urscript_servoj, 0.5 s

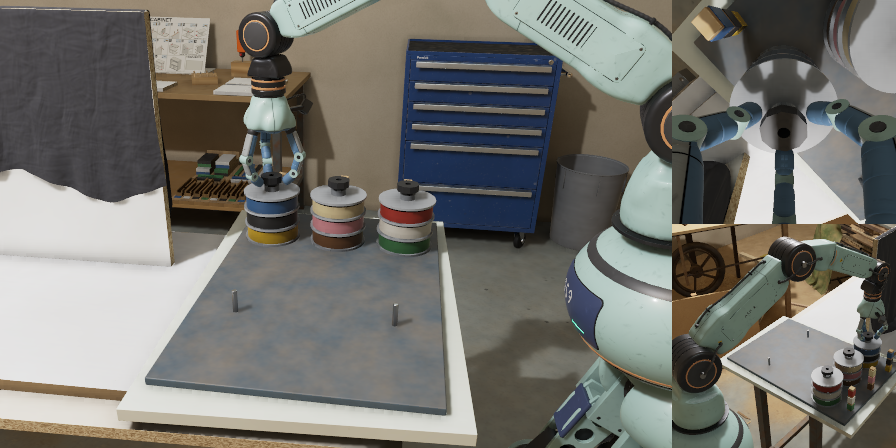R joints 18 48 64 2 63 -129, 601 -192 188, 0 0 -100, -35 94 1, 43, tips 0 -29 147, 26 15 147, -25 15 146. Torso joints 301. Base. Camera 411 840 554, 6 -91 -41, -100 -7 2
servoj([0.3079, 0.8304, 1.1120, 0.0392, 1.1045, -2.2527])
rq_move(178)
set_thumb([0.000, -0.029, 0.147])
set_index([0.026, 0.015, 0.147])
set_middle([-0.025, 0.015, 0.146])
set_torso([0.301])
set_base([0.000, 0.000, 0.0000])

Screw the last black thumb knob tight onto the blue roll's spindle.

servoj([0.3059, 0.8313, 1.1098, 0.0333, 1.1072, -2.9215])
rq_move(198)
set_thumb([0.000, -0.023, 0.147])
set_index([0.020, 0.012, 0.147])
set_middle([-0.021, 0.012, 0.146])
